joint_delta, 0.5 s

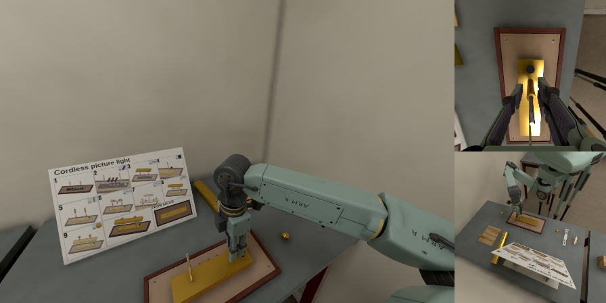R joints 70 108 -66 134 -60 94 127, 529 12 91, -1 -1 -100, -86 -51 2, 28. Torso joints 614. Base. Camera 248 7 517, 91 7 -41, 8 -100 0

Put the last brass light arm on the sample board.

R499543579430577557479500 B500500500
